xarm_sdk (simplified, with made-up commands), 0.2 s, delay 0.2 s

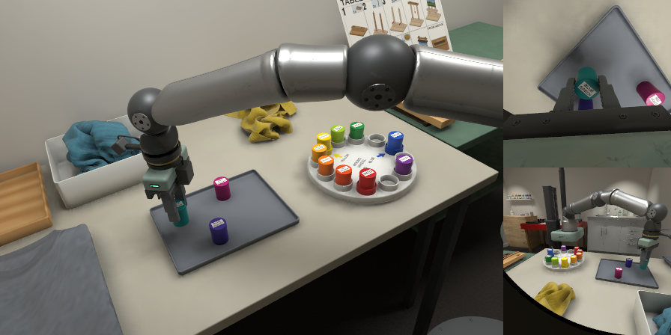R 601 -456 832, 0 -1 -100, -65 -76 1, 33. Base. Camera 715 156 1361, -34 -73 -60, -87 48 -9
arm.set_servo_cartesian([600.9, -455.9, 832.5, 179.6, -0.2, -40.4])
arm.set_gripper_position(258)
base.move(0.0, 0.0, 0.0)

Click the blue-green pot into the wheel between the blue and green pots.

arm.set_servo_cartesian([541.7, -456.1, 889.9, 179.6, -0.1, -40.4])
arm.set_gripper_position(0)
base.move(-0.1, 0.0, 0.0)
